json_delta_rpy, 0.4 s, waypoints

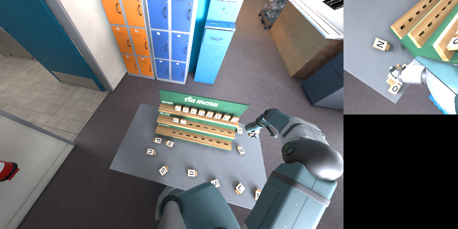R 606 341 102, 61 -26 -75, -58 51 -64, 0, tips 53 60 110, 20 42 64, 4 52 120. Base. Head 70 58. Camera -36 238 828, 18 50 -84, 94 -34 0

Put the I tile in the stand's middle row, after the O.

{"arm": {"position": {"x": -40.2, "y": 11.2, "z": 55.6}, "rotation": {"roll": 14.5, "pitch": -2.9, "yaw": -23.6}, "thumb": {"thumb_x": -5.9, "thumb_y": 4.3, "thumb_z": -0.8}, "index": {"index_x": 0.0, "index_y": -0.1, "index_z": 0.0}, "middle": {"middle_x": 0.4, "middle_y": -2.5, "middle_z": -1.1}}, "base": {"forward": 0.1, "left": 0.0, "turn_left": 0.0}, "head": {"pan": -0.1, "tilt": 0.0}}
